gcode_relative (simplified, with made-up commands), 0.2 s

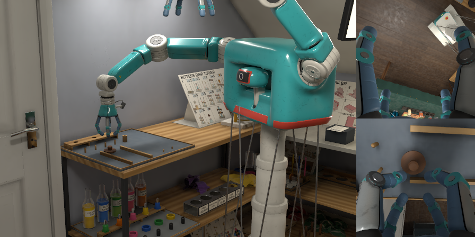R 546 -413 958, 1 1 -100, 36 93 1, 39, tips 0 -26 123, 26 0 123, 0 26 123, -26 0 123. L 503 243 1469, 0 0 -100, 1 -100 0, 126, tips 0 73 123, 73 0 123, 0 -73 123, -73 0 123. Base. Camera 1130 1448 1493, -43 -87 -24, -90 44 0

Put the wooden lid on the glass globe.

T1 G91 G1 X-2.4 Y-4.0 Z-18.6 A-0.7 B-0.1 C0.0 S38.4
T2 G91 G1 X0.2 Y-1.4 Z-0.4
M100 (base) -1.1 0.0 0.0
